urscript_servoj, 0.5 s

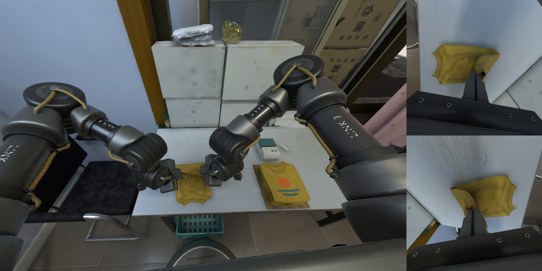R joints 101 7 -120 132 -57 -38 121, 421 -41 117, 38 27 -88, -92 11 -37, 4. L joints 95 13 -113 135 -70 -39 123, 419 74 113, 39 -23 -89, 92 12 37, 2. Torso joints 701. Base. Camera 131 -7 648, 70 -7 -71, -9 -100 0
servoj([1.7679, 0.1169, -2.1011, 2.2980, -0.9934, -0.6597, 2.1114]) # right
rq_move(246) # right
servoj([1.6535, 0.2189, -1.9652, 2.3493, -1.2249, -0.6727, 2.1430]) # left
rq_move(251) # left
set_torso([0.701])
set_base([0.000, 0.000, 0.0000])

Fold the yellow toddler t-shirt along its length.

servoj([1.7205, 0.0091, -2.1723, 2.3331, -1.0635, -0.7923, 2.2673]) # right
rq_move(240) # right
servoj([1.6587, 0.0750, -2.1159, 2.3838, -1.2334, -0.8076, 2.3495]) # left
rq_move(255) # left
set_base([0.000, 0.000, -0.0002])
